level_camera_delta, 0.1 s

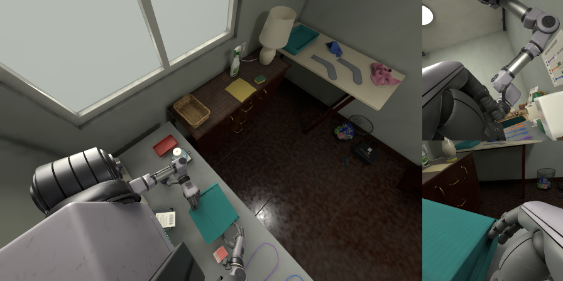R 102 919 -141, -42 74 52, 80 4 60, 75, tips 15 1 125, 24 90 125, 5 93 125, -11 40 66, -27 38 60. L -93 827 -26, 28 49 -82, -49 81 32, 0, tips 13 -37 123, 21 -50 124, 5 -54 125, -12 -43 55, -28 -41 51. Base. Camera 1011, 0 91 40, 100 0 0

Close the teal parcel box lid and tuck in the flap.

R497504499497500502499t500500500i500498500m500500500r500500500l500500500 L498500500501500501499t504488496i500502499m500506498r500500500l500500500 B500500500
